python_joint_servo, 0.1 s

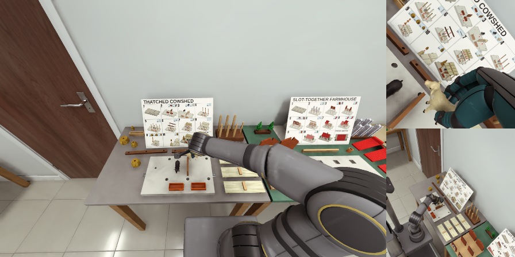R joints -84 -18 -49 131 -53 37 63, 401 151 155, 0 1 -100, 100 9 0, 17, tips 13 23 104, 20 52 105, 5 52 105. Torso joints 483. Base. Camera 23 155 662, 74 -1 -68, -2 -100 0
arm.servo_j([-1.458, -0.316, -0.863, 2.285, -0.919, 0.646, 1.098])
arm.gripper.move(0.017)
arm.move_thumb(0.013, 0.023, 0.104)
arm.move_index(0.020, 0.052, 0.105)
arm.move_middle(0.005, 0.052, 0.105)
torso.move(0.483)
base.move(0.000, 0.000, 0.000)

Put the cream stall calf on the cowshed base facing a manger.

arm.servo_j([-1.459, -0.313, -0.863, 2.283, -0.918, 0.647, 1.099])
arm.gripper.move(0.002)
arm.move_thumb(0.014, 0.037, 0.100)
arm.move_index(0.019, 0.045, 0.103)
arm.move_middle(0.005, 0.045, 0.102)
base.move(0.001, -0.018, 0.000)
